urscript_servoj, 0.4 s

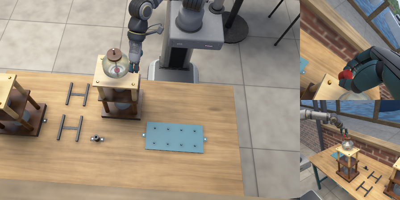R joints 18 16 -20 84 26 49 -36, 506 -242 438, 0 0 -100, 98 -20 0, 13, tips 12 26 104, 18 53 105, 3 51 105. Torso joints 577. Base. Camera 1024 -178 1206, -45 0 -90, -6 100 3
servoj([0.3113, 0.2725, -0.3536, 1.4746, 0.4611, 0.8521, -0.6276])
rq_move(213)
set_thumb([0.012, 0.026, 0.104])
set_index([0.018, 0.053, 0.105])
set_middle([0.003, 0.051, 0.105])
set_torso([0.577])
set_base([0.000, 0.000, 0.0000])

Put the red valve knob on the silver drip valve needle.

servoj([0.5259, 0.4075, -0.3837, 1.0421, 0.5661, 1.2166, -0.7261])
rq_move(255)
set_thumb([0.014, 0.041, 0.100])
set_index([0.017, 0.042, 0.102])
set_middle([0.004, 0.048, 0.104])
